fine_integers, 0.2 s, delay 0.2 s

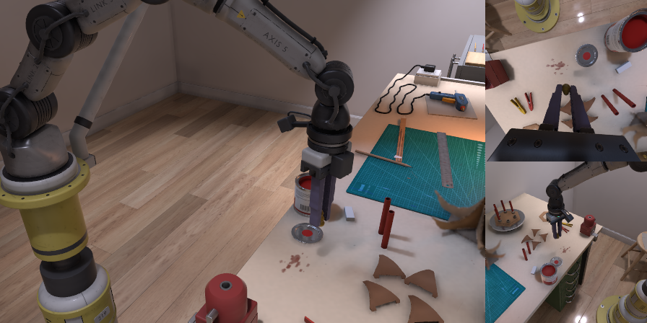R 513 167 109, 0 -1 -100, 31 95 -1, 16. Camera 684 -397 542, -44 75 -49, 87 50 -1
51329,16715,10908,4903,30996,-100,1556

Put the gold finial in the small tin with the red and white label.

47247,25497,10759,4899,31016,-34,913
